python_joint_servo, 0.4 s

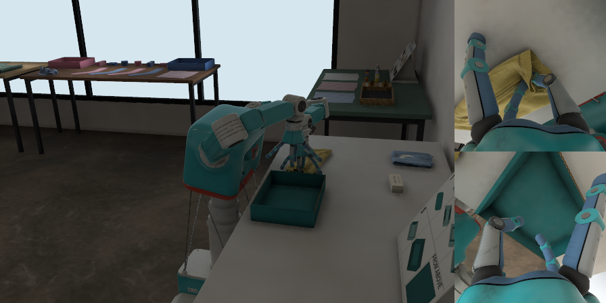R joints 134 81 -93 118 -55 93 -32, 381 -255 143, 0 -1 -100, 6 -100 1, 32, tips 0 -23 123, 97 0 108, 0 23 123, -96 0 109. L joints 108 23 -69 99 -81 93 4, 368 -39 14, 0 0 -100, -9 -100 0, 1, tips 0 5 124, 83 0 118, 0 -9 121, -83 0 118. Torso joints 221. Base. Camera 699 -1791 781, -33 88 -35, 94 34 -4
right.servo_j([2.334, 1.416, -1.616, 2.054, -0.955, 1.622, -0.552])
right.gripper.move(0.032)
right.move_thumb(0.000, -0.023, 0.123)
right.move_index(0.097, 0.000, 0.108)
right.move_middle(0.000, 0.023, 0.123)
right.move_ring(-0.096, 0.000, 0.109)
left.servo_j([1.881, 0.402, -1.204, 1.736, -1.406, 1.631, 0.076])
left.gripper.move(0.001)
left.move_thumb(0.000, 0.005, 0.124)
left.move_index(0.083, 0.000, 0.118)
left.move_middle(0.000, -0.009, 0.121)
left.move_ring(-0.083, 0.000, 0.118)
torso.move(0.221)
base.move(0.000, 0.000, 0.000)

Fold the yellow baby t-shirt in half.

right.move_middle(0.000, 0.022, 0.123)
left.servo_j([1.894, 0.426, -1.173, 1.740, -1.374, 1.644, 0.068])
left.gripper.move(0.000)
left.move_thumb(0.000, -0.018, 0.106)
left.move_index(0.075, 0.000, 0.122)
left.move_middle(0.000, 0.017, 0.102)
left.move_ring(-0.075, 0.000, 0.121)
